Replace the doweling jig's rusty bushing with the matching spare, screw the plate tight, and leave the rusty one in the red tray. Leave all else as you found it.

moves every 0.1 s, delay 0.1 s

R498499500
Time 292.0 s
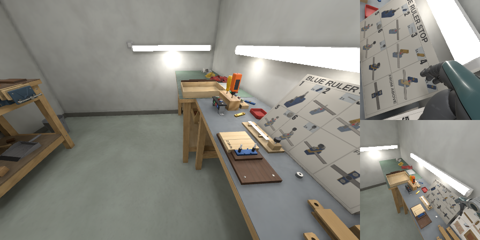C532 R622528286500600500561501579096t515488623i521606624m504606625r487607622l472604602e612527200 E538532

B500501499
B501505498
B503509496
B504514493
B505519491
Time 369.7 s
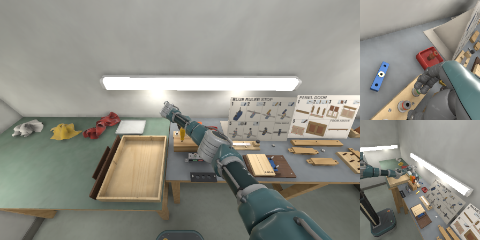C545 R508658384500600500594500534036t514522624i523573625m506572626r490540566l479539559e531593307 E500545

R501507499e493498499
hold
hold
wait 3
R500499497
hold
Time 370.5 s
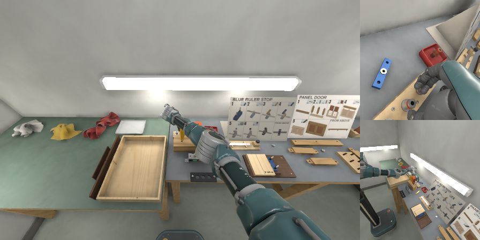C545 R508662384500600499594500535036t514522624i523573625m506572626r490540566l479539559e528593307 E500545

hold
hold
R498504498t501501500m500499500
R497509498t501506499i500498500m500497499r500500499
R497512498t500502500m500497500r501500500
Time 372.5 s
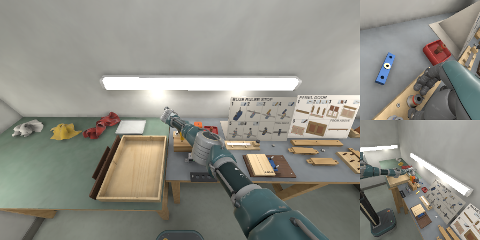C545 R508667384500600499594500535030t515524625i523569625m507569626r490540566l478539560e525593306 E500545

Rt500506500i500495500m499494500
Rt500505500i500495500m500494500
Rt500505500i500495500m500494500
Rt500505500i500495500m500494500
Rt500500499i500495500m500499499
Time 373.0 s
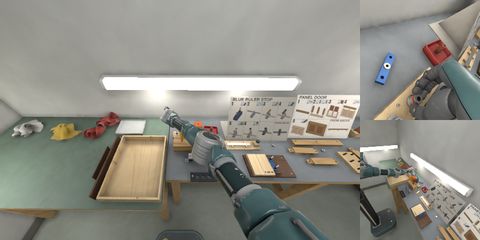C545 R508667384500600499594500534013t515532625i523561625m506560626r490540566l478539560e525593306 E500545

Rt500504499i500499500m500497499
R500499498t501511496i499497498m500495497r500500498l500500498
Rt502516495i499496498m500494497r500500497l501500497
Rt501514496i499495498m500494497r500500497
Rr500500497l501501497
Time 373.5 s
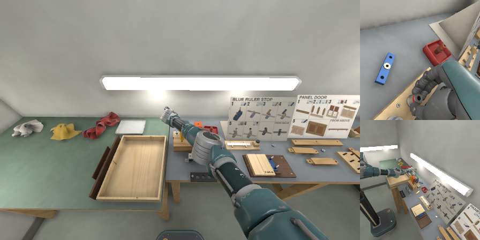C545 R508667384500600499594500535010t515534624i523560625m506559625r490540564l479539558e525593306 E500545

Rm499493497r500500497
Rt501512496r500500497l501500498
Ri499494498r500500497l500500498
R500493498
R500484498r500501497l500500498
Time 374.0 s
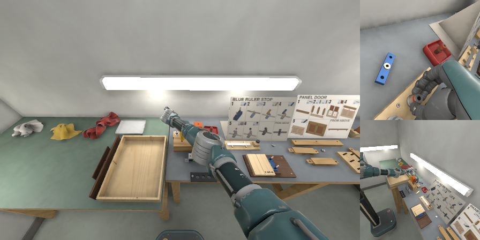C545 R508667384500600499594500535010t515534624i523560625m506559625r490540560l479540554e525593306 E500545

R500476498e516490507
R500471498m500494498l500501498
R501467500t501513496i499493498r500501499
R503463502500499500500t501515495i499492497m500493497
R511465508500495500500t501516494i498491497m500492496r500501499l500501499
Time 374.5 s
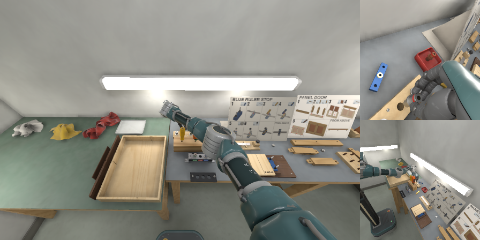C545 R508653384500600500594500535009t515535624i524560625m506558626r490541557l478541551e533589310 E500545

R525474517500488500500r499501499
R537482517501484500500r499501499
R544484506501484500500t501516495r500501499
R546485492500484500500
R545487482500483500500
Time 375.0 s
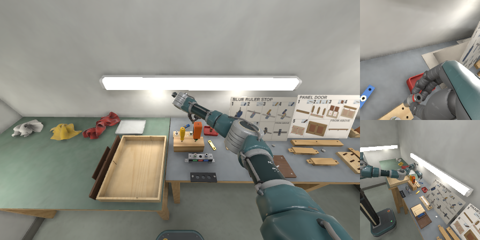C545 R525640390500600500583500556009t515535624i523560625m506558625r490542556l478542551e553584311 E500545

R541490475500483500500e564497478
R536492469500483500500e560494474
R530494466500483500500
R524496463499483500500
R517498462499483500500
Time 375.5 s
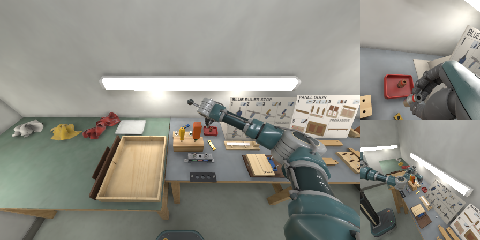C545 R546636375500600501561499579009t515535624i523560625m506558625r490543555l478542551e587583298 E500545

R510501461500483500500
R501504462500483500500
R494506463500483500500e522495477
R486508465499483500500
R480510465499483500500
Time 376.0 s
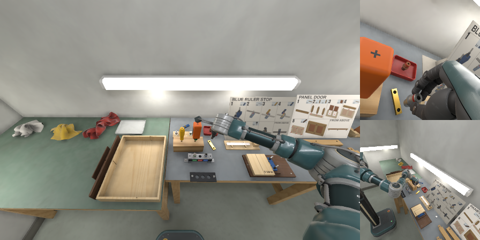C545 R548638355500600501533499595009t515535624i523560625m506558625r490543555l478542551e605581283 E500545

R473513466500483500500
R467514469500483500500
R468515475500485500500
R475517481500489500500
R484519488500494500500
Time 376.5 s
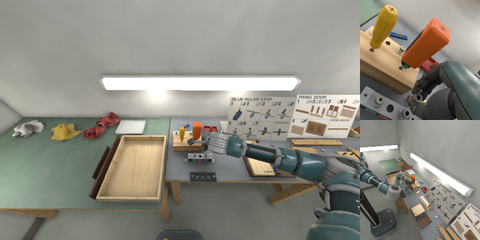C545 R533646340500600501503499600009t515535624i523560625m506558625r490543555l478542551e607584279 E500545

R493520494e497506500
R498517498
R499507499500500500500
R499501499
hold
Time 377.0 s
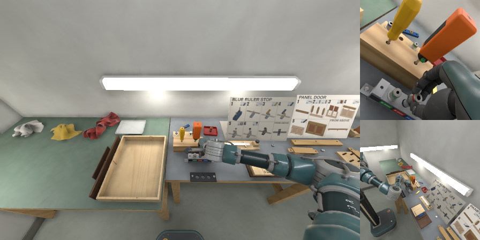C545 R531654337500600500500500600009t515535624i523560625m506558625r490543555l478542551e605588279 E500545

Rt500516494m500493497
hold
hold
hold
hold
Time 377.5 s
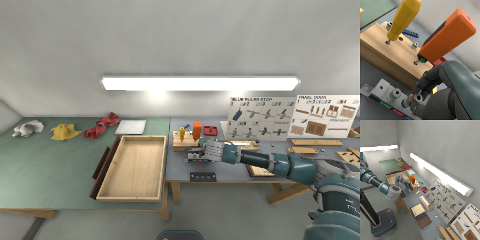C545 R531654338500600500500500600009t515535624i523560625m506558625r490543555l478542551e605588279 E500545

R498500500
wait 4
R500499499
R500501499
R500503499
R499505499t501515495i498490496
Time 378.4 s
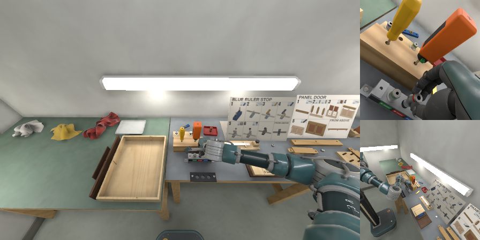C545 R531654338500600500500500600009t515535624i523560625m506558625r490543555l478542551e605588279 E500545

R499505499
R499505499
R499505499
R499505499
R499505499
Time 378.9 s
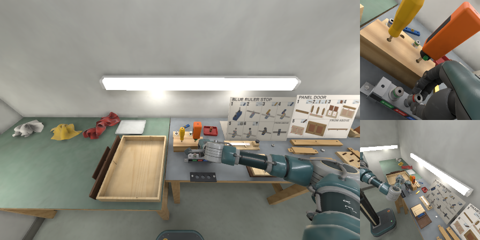C545 R531657338500600500500500600009t515535624i523560625m506558625r490543555l478542551e604590279 E500545

R499505499
R499505499
R499505499
R499505499
R499503499
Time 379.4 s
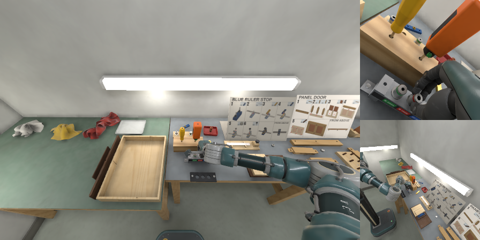C545 R531660338500600500500500600009t515535624i523560625m506558625r490543555l478542551e604591279 E500545

R499499499
hold
hold
hold
hold
